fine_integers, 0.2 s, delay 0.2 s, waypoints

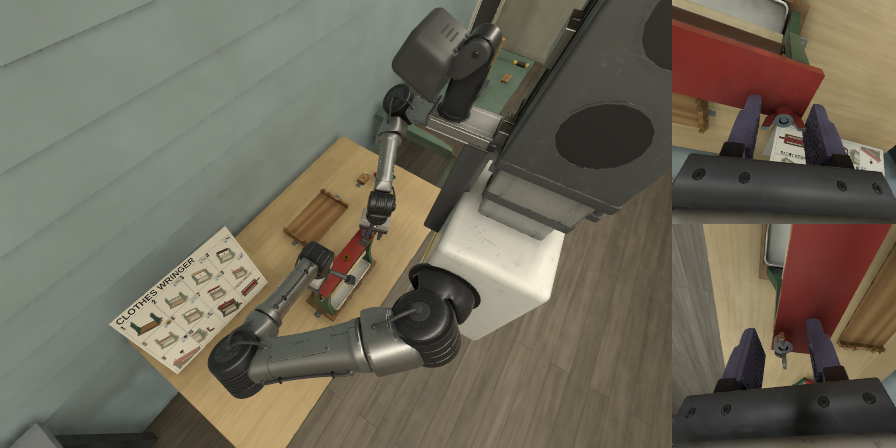R 269 -135 231, 1 -1 -100, 96 27 1, 44. L 331 120 232, -1 -1 -100, -3 100 -1, 44. Base. Camera 120 449 1203, 24 -48 -85, -86 -51 4
26932,-13462,23073,18918,24890,69,4373,33062,11970,23184,518,-31303,107,4370,0,0,0

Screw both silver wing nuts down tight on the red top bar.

26899,-13493,23088,6751,30531,-113,4373,33077,12004,23179,5740,-30798,118,4370,52,-7,1
